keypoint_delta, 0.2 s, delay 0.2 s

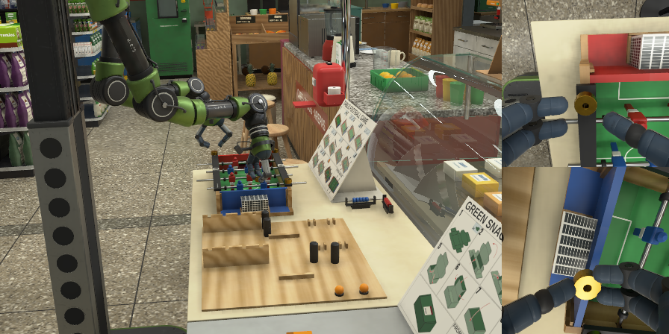R 2 647 1862, -8 99 9, -40 -11 91, 15, tips 0 -17 129, 12 15 130, -12 17 131. L -164 640 2249, 0 100 0, 100 0 -4, 31, tips 0 25 129, 12 -24 131, -12 -23 131. Base. Camera 1559, -1 31 95, 100 4 0

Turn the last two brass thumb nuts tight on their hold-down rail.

R453499522500498509492502462t500506497i500495497m500493496 L500500500495500500504500499t500500500i500500499m500499499 B500500500
